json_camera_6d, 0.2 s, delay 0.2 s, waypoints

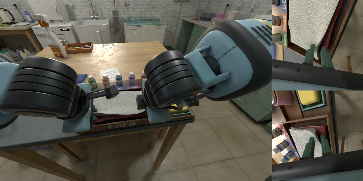R 40 64 358, -8 39 92, 14 92 -38, 18. L -143 80 339, -6 39 92, 14 92 -38, 18. Base. Head -9 42. Camera 338, 0 -74 -67
{"right": {"position": [0.040, 0.064, 0.358], "rotation": [0.987, -0.101, 0.124, 0.141, 0.916, -0.377], "gripper": 0.018}, "left": {"position": [-0.143, 0.080, 0.339], "rotation": [0.989, -0.101, 0.112, 0.136, 0.916, -0.376], "gripper": 0.018}, "base": [0.000, 0.000, 0.000], "head": [-0.153, 0.734]}

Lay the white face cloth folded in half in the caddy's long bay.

{"right": {"position": [0.042, 0.060, 0.343], "rotation": [0.988, -0.099, 0.117, 0.137, 0.914, -0.383], "gripper": 0.021}, "left": {"position": [-0.141, 0.076, 0.324], "rotation": [0.989, -0.096, 0.113, 0.132, 0.913, -0.385], "gripper": 0.021}, "base": [0.000, 0.000, 0.000], "head": [-0.151, 0.729]}
